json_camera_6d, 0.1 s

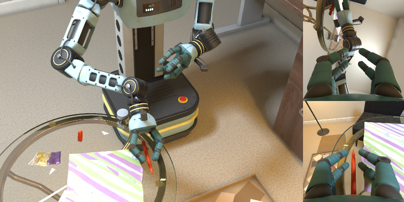R -8 170 1159, 20 95 -24, -97 16 -16, 23, tips 19 -20 131, 19 19 131, -19 19 131, -19 -19 131. L 44 -106 1264, -73 51 -46, 15 -54 -83, 23, tips 19 19 131, 19 -20 131, -19 -20 131, -19 19 131. Camera 1550, 0 -72 -69
{"right": {"position": [-0.008, 0.170, 1.159], "rotation": [0.116, -0.263, -0.958, -0.973, 0.162, -0.162], "gripper": 0.023, "thumb": [0.019, -0.020, 0.131], "index": [0.019, 0.019, 0.131], "middle": [-0.019, 0.019, 0.131], "ring": [-0.019, -0.019, 0.131]}, "left": {"position": [0.044, -0.106, 1.264], "rotation": [0.669, 0.672, -0.319, 0.147, -0.540, -0.828], "gripper": 0.023, "thumb": [0.019, 0.019, 0.131], "index": [0.019, -0.020, 0.131], "middle": [-0.019, -0.020, 0.131], "ring": [-0.019, 0.019, 0.131]}}

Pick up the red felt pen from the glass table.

{"right": {"position": [-0.008, 0.172, 1.161], "rotation": [0.115, -0.258, -0.959, -0.973, 0.164, -0.161], "gripper": 0.023, "thumb": [0.019, -0.020, 0.131], "index": [0.019, 0.019, 0.131], "middle": [-0.019, 0.019, 0.131], "ring": [-0.019, -0.019, 0.131]}, "left": {"position": [0.044, -0.105, 1.263], "rotation": [0.669, 0.671, -0.320, 0.145, -0.539, -0.830], "gripper": 0.023, "thumb": [0.019, 0.019, 0.131], "index": [0.019, -0.020, 0.131], "middle": [-0.019, -0.020, 0.131], "ring": [-0.019, 0.019, 0.131]}}
